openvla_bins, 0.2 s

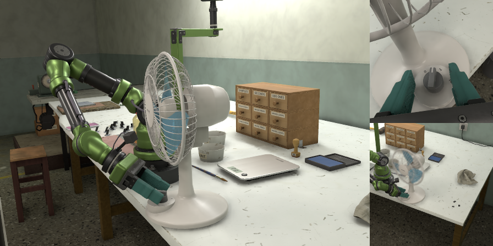R -61 171 935, 84 55 -4, -19 22 -96, 54. Camera 1183, -4 -98 -21

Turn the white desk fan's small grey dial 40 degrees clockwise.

110 115 126 128 128 128 146
